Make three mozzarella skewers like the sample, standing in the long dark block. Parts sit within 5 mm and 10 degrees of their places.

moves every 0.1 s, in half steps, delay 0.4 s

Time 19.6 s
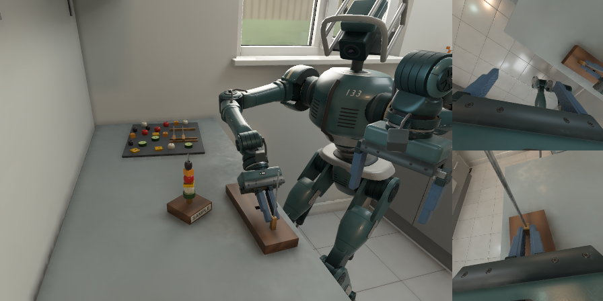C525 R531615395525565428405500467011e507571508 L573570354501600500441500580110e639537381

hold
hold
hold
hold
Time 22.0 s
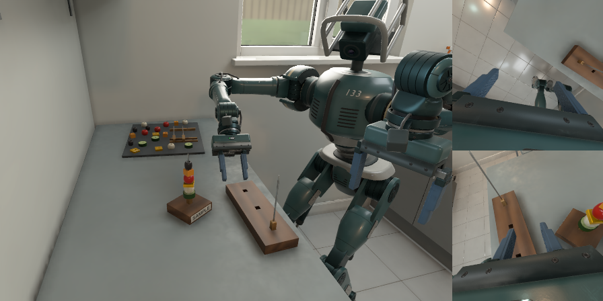C525 R506603428510565425401500487049e497562541 L573571354501600500441500580110e639537381

R408506599503524499500
R408504599503524499500
R408504599503524499500e524496564
R408504599502524501500
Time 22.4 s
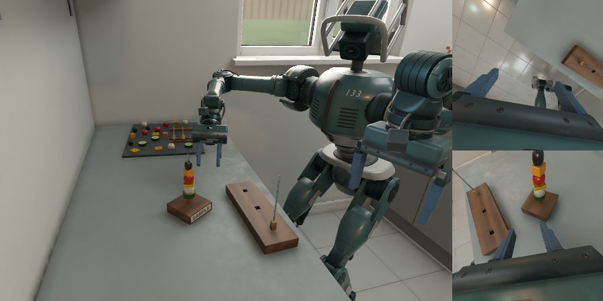C525 R486604450497567426400500504049e498563562 L573571354501600500441500580110e639536381

R406504598502524501500
R407506601503524499500
R407504601503524499500
R408504599503526499500
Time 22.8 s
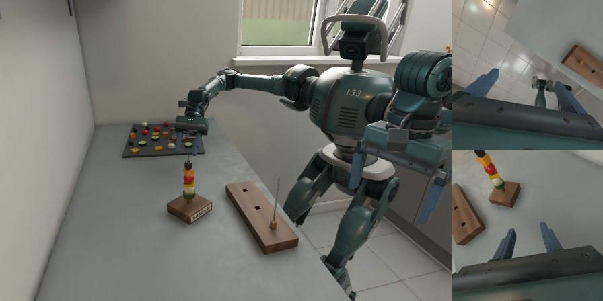C525 R466605471484568428402500522049e504563578 L572570354501600500441500580110e639536381

R405504600503526499500
R408504599503524499500
R408506599503524499500
R413510593502522501500e496498496
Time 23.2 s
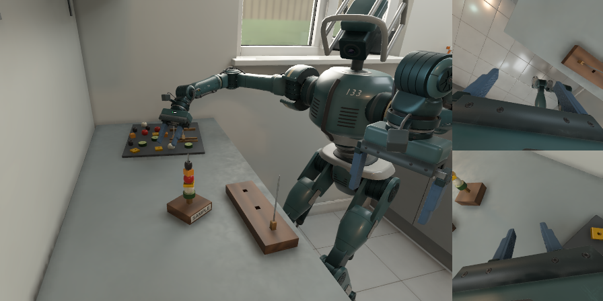C525 R444606496470569434409500541049e509564588 L573571354501600500441500580110e639536381

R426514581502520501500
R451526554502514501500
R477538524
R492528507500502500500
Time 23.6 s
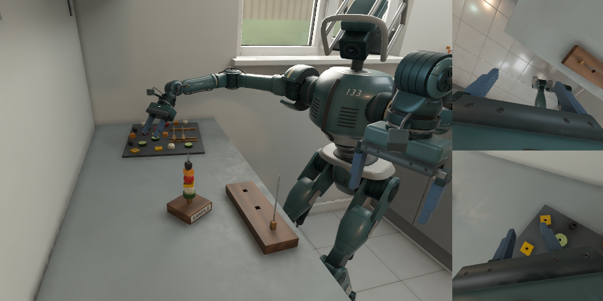C525 R426607515461570441416500555049e510565589 L573571354501600500441500580110e639536381

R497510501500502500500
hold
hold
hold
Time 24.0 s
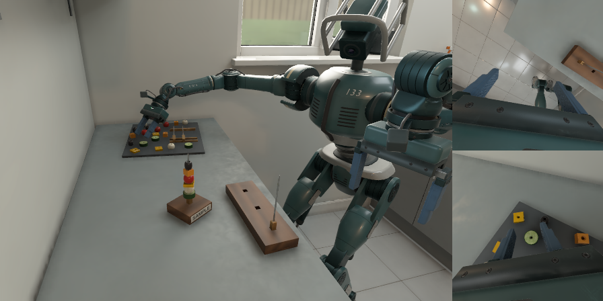C525 R417613525457571444421500561049e508566587 L573571354501600500441500580110e639536381

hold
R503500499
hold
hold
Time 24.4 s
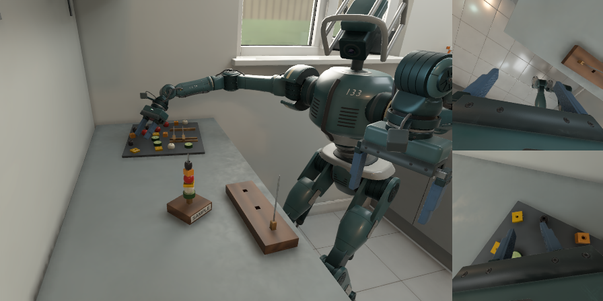C525 R417613525456571445421500562049e508566587 L573571354501600500441500580110e639536381

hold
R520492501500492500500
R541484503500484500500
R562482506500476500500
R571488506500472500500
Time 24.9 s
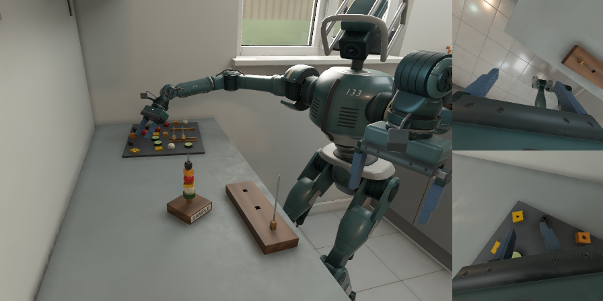C525 R417613525456571445421500562049e508566587 L573571354501600500441500580110e639536381

R552508504498480499500
R527526500499490497500
R510524498
R502508501500498500500
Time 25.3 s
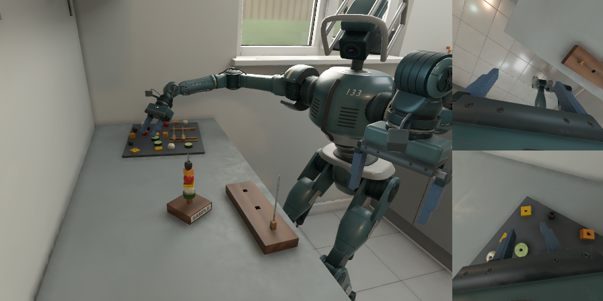C525 R427610525464571439414500551049e514565594 L573571354501600500441500580110e639536381

hold
hold
R498514504500500500497
R496526507
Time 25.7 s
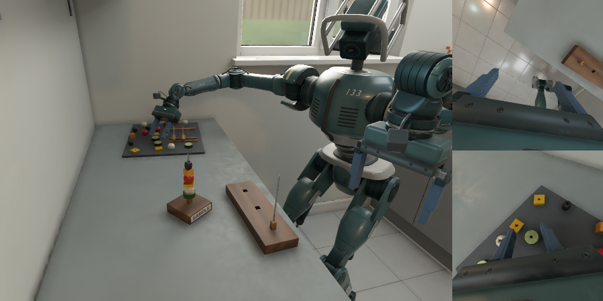C525 R433614526469571437411501545049e515566596 L572571354501600500441500580110e639536381

R497532505501500498497
R497530501
R499522497500500500497
R501514498
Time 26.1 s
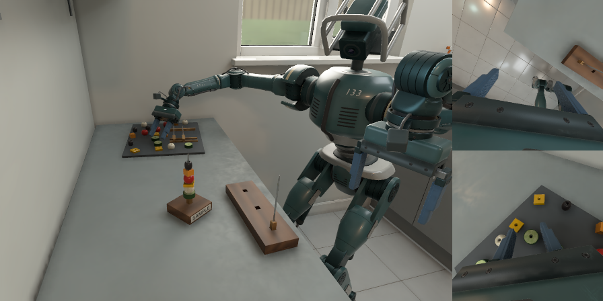C525 R432615526469571436410500544046e515566596 L573571354501600500441500580110e639536381

R500504500500502500497
hold
R500500500500500500497
hold
